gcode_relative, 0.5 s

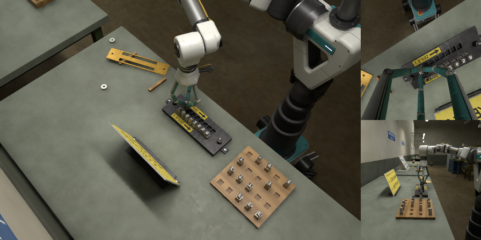R 465 -183 63, 0 0 -100, 77 64 0, 11, tips 0 -12 199, 10 5 199, -11 6 199. Base. Camera 878 383 1090, -29 -43 -85, -83 56 0

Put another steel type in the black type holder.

G91 G1 X-0.7 Y0.5 Z-7.0 A0.0 B0.0 C0.0 S0.0
M100 (middle) -0.7 -1.0 -0.1
